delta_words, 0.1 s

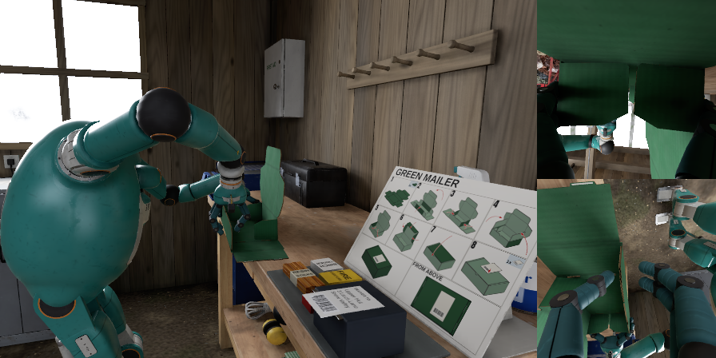R -113 300 974, -8 94 34, -98 0 -20, 31, tips 0 -25 146, 12 24 147, -12 24 147. L -97 333 1278, 18 47 -86, 98 1 20, 126, tips 0 94 133, 12 -83 140, -12 -85 138. Base. Camera 375, 0 16 99, 100 -1 0

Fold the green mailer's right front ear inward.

R down 24 away 1 tipaway 0 close 1t500500500i500501501m500500501 L down 1 tipaway 0t500492505i500506502m500506503 B500500500
